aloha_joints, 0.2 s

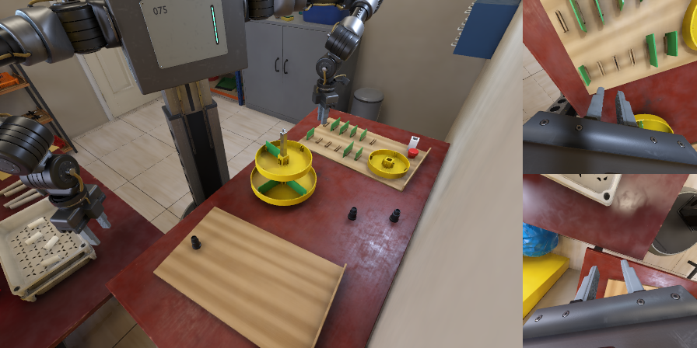R joints 93 63 -119 121 -66 -12 -89, 384 -405 140, 0 0 -100, -81 59 0, 40. L joints 93 74 -127 140 -65 -25 -134, 268 409 136, 0 -1 -100, 97 -25 0, 22. Torso joints 792. Base. Camera 938 -217 679, -65 34 -68, 50 87 -5
[1.617, 1.284, -2.210, 2.436, -1.142, -0.429, -2.347, 0.20, 1.617, 1.096, -2.072, 2.116, -1.156, -0.216, -1.545, 0.36, 0.792, 0.000, 0.000, 0.000]

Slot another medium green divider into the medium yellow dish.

[1.588, 1.470, -2.208, 2.356, -1.097, -0.420, -2.426, 0.20, 1.618, 1.096, -2.073, 2.118, -1.157, -0.218, -1.543, 0.36, 0.792, 0.000, 0.000, 0.000]
